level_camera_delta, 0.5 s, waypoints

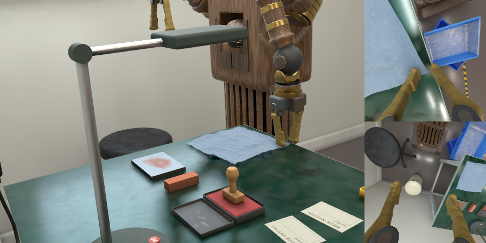R -72 107 1324, 0 100 0, 49 0 -87, 100. L 252 392 1016, 0 100 0, 90 0 43, 26. Camera 1169, -2 31 95, 100 7 0

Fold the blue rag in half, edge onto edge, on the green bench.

R500500500500500500500 L500506500499501500500
